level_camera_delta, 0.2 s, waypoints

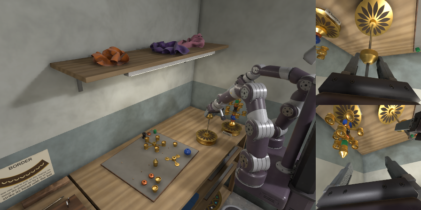R 539 465 1241, -34 79 51, -83 0 -55, 94. L 374 627 1173, -11 79 60, -98 0 -18, 51. Base. Camera 843, 1 43 90, 100 -2 0

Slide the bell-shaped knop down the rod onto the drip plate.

R500500500500500499500 L501583498500500501490 B500500500
